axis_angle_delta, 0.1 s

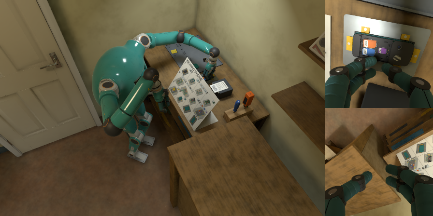R 391 -256 1236, 26 2 -97, -23 97 -4, 22, tips 0 -20 145, 12 19 146, -12 19 147. L 505 366 876, -5 -5 -100, 58 81 -7, 8, tips 0 13 145, 12 -12 147, -12 -12 147. Base. Camera 669 -943 2275, -23 53 -82, 93 35 -3

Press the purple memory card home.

right position: 0.0 0.0 0.0; gripper: 2.2; thumb: 0.0 0.0 0.0; index: 0.0 -0.1 0.0; middle: 0.0 0.0 0.0
left position: -1.4 0.3 -0.2; rotation: -0.78 0.62 0.00 6.1; thumb: 0.0 0.0 0.0; index: 0.0 0.0 0.0; middle: 0.0 0.0 0.0
